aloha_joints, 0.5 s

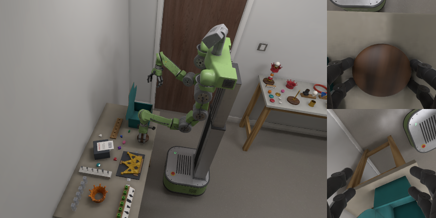R joints 22 -30 83 64 132 151 -48, 444 -281 1018, 11 20 -97, -87 50 0, 89, tips 18 -53 147, 18 52 147, -18 52 147, -18 -52 147. L joints 0 -5 20 87 135 127 45, 451 193 834, 1 0 -100, 1 100 0, 85, tips 18 51 146, 18 -50 146, -18 -50 146, -18 51 146. Torso joints 791. Base. Camera 278 1366 2294, 2 -72 -69, -99 -12 9
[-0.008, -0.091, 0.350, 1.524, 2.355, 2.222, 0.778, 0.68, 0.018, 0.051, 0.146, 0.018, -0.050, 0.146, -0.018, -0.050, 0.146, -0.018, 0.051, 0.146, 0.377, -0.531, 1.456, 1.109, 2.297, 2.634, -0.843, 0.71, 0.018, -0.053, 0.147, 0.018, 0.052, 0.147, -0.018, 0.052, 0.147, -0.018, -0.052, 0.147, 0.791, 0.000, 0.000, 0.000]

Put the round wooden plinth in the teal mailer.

[-0.009, -0.135, 0.473, 1.560, 2.211, 2.432, 0.637, 0.55, 0.018, 0.046, 0.146, 0.018, -0.039, 0.146, -0.018, -0.040, 0.146, -0.018, 0.039, 0.146, 0.379, -0.535, 1.458, 1.111, 2.296, 2.635, -0.844, 0.71, 0.018, -0.053, 0.147, 0.018, 0.052, 0.147, -0.018, 0.052, 0.147, -0.018, -0.052, 0.147, 0.791, 0.000, 0.000, 0.000]
